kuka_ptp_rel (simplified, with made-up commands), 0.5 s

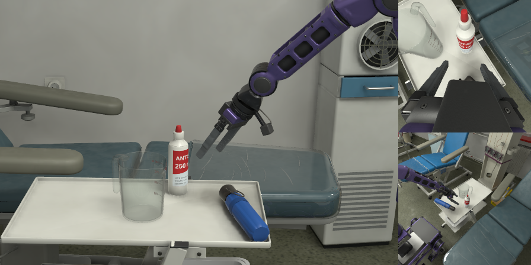R joints -5 26 -26 113 3 12 26, 554 -205 225, 45 -31 -84, -69 -72 -10, 80. Torso joints 58. Camera 842 1350 825, -15 -93 -33, -99 16 2

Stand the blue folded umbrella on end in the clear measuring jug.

PTP_REL {A1 -5.31, A2 1.80, A3 -4.24, A4 -5.13, A5 5.03, A6 18.90, A7 13.38}
